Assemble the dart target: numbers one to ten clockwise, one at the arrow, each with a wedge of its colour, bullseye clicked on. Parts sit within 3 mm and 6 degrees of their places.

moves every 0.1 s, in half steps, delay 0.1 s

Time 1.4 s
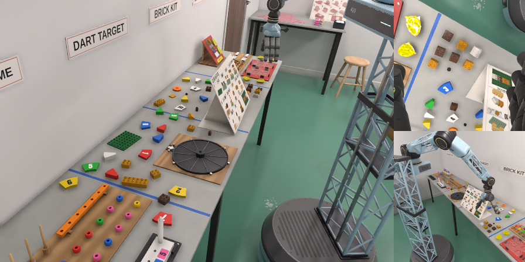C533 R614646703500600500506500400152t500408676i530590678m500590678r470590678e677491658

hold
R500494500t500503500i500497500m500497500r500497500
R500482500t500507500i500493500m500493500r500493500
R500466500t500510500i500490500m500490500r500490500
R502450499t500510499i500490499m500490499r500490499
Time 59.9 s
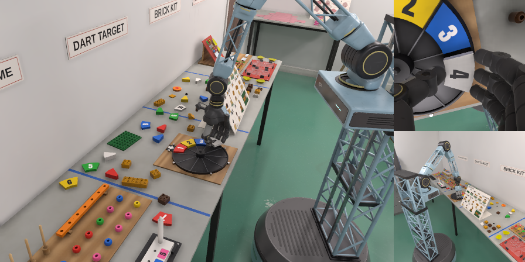C533 R530697543503600505564495577040t500468676i530529678m500531678r470529678e563518530

R498504501
R498508501
R498510501
R500512500
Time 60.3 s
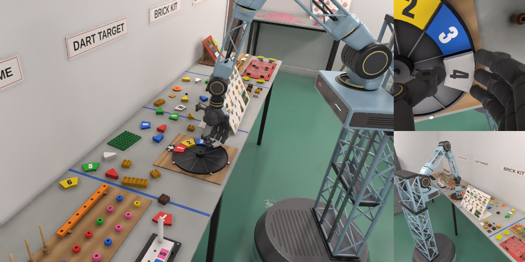C533 R529698543502600504564495577040t500468676i530529678m500531678r470529678e563519531

R501512502
R500512500
R498508501
R500504500m500494499r500498499
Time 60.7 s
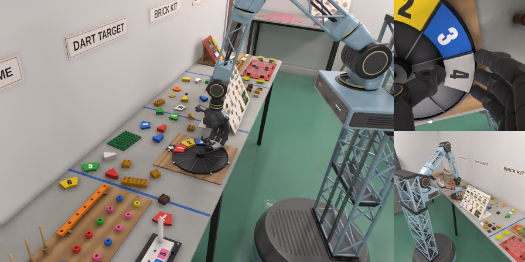C533 R529700543502600504564495577040t500468676i530529678m500531678r470529678e561521531

hold
hold
hold
Rt500503500m500496500r500499500
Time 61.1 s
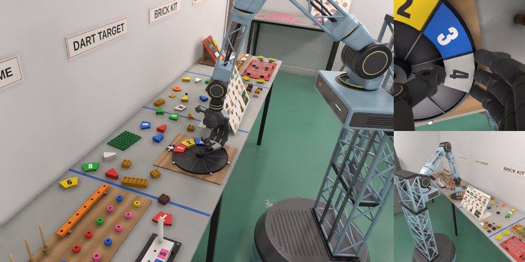C533 R529701543502600504564495577040t500468676i530529678m500531678r470528677e561521531

Rt500501500m500499500r500499500
Rt500499500i500501500m500501500r500501500
hold
Rt500499500i500502500m500501500r500502500
Rt500499500i500502500m500501500r500502500
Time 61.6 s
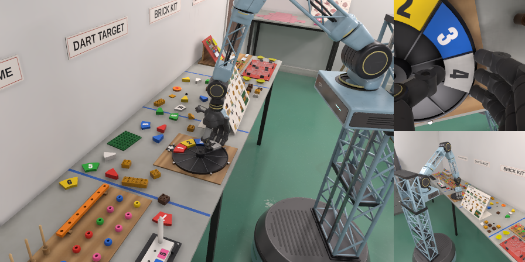C533 R529700543502600504564495577042t500467676i530529678m500532678r470529677e561521531

Rt500496500i500504500m500503500r500504500
Rt500497500
Rt500497500i500503500r500503500
Ri500502500r500502501
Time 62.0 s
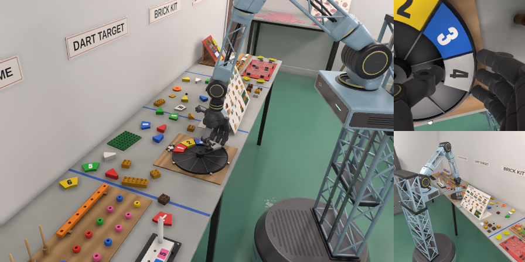C533 R529700543502600504564495577047t500464676i530533678m500535679r470532677e561521531

R500498500t500498500i500502500r500503501
R500486500t500495500i500505500m500504500r500506501
R499472498500496500500r500505500
R495454489498488501500
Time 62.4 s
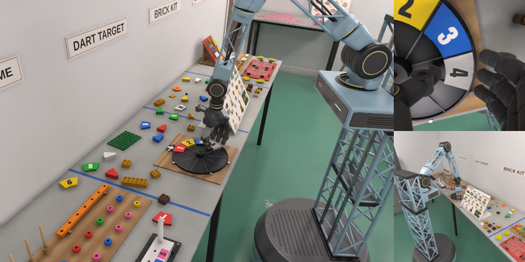C533 R529699543502600504564495577053t500461676i530537678m500537679r470537678e562520531

R490450473500474500500e528460494
R479456451500454500500e524470485
R472472431500438500500
R468488422498430501500
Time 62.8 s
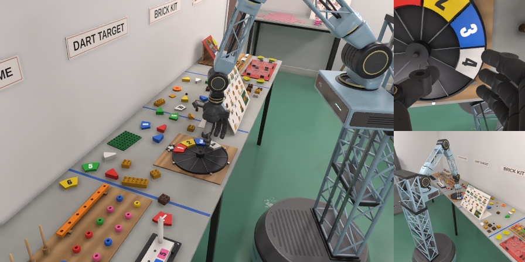C533 R526690537500600504544496590057t500459676i530539678m500539679r470539678e567513529

R469494424498428501500
R467498425499428498500
R467500425499428498500
R466500423498430501500
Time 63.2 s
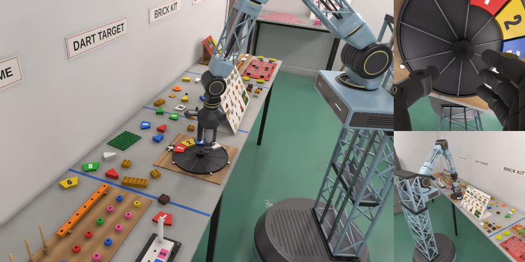C533 R519689521499600504495496600057t500459676i530539678m500539679r470539678e567513525

R467500425498430501500
R469498424498430501500
R469500424497428500500e485520506
R467500425497428500500e482522509
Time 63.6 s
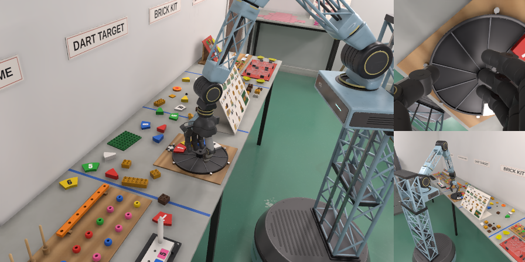C533 R513689505497600502447496585057t500459676i530539678m500539679r470539678e565517522

R468500426500430500500e480526507
R467500425500430500500e479528505
R467500425500430500500
R467498425497430500500
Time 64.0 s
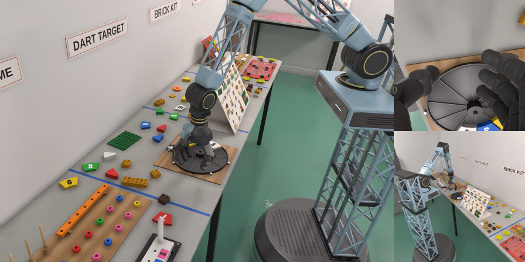C533 R506689490497600501413497549057t500459676i530539678m500539679r470539678e561522523

R469498424497430500500
R466498423497430500500
R466500423500428500500
R467500425500428500500
